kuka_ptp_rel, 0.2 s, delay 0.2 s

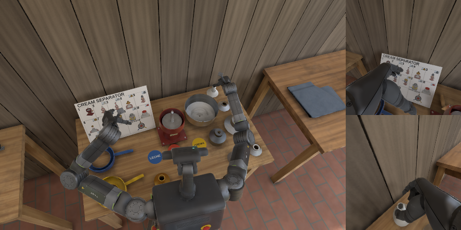R joints 84 37 -35 57 35 -62 74, 800 -417 868, 54 38 -75, 57 -82 0, 31, tips 15 15 125, 15 78 126, 6 44 74, -10 40 66, -21 39 60. L joints 108 53 -42 118 68 -107 103, 520 231 1081, 41 -49 -77, -77 -64 0, 96, tips 15 12 123, 21 -106 124, 4 -106 125, -13 -107 122, -28 -104 102. Torso joints 123. Base. Camera -122 126 2040, 52 -13 -84, -23 -97 1

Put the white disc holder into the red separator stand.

R: PTP_REL {A1 -0.02, A2 -0.07, A3 -0.01, A4 -0.19, A5 -0.01, A6 0.16, A7 -0.05}
R: GRIP(30.9)
